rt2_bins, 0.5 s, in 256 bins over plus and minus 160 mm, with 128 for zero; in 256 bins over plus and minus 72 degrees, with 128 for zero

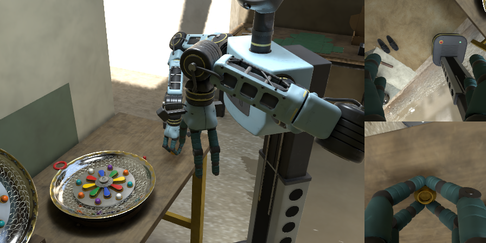R 261 -248 66, 0 0 -100, 77 63 0, 0, tips 19 -7 129, 19 7 129, -19 8 130, -19 -8 129. L 352 323 457, 0 0 -100, 0 -100 0, 112, tips 19 66 131, 19 -66 131, -19 -66 131, -19 66 131. Base. Camera 567 944 919, -24 -83 -50, -96 27 1

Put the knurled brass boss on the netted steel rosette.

0 220 171 166 128 128 210 255 128 128 128 128 128 128 128 128 128 128 128 128 128 128 128 128 128 128 0 128 128 128 128 128 128 128 128 128 128 128 128 128 128 128
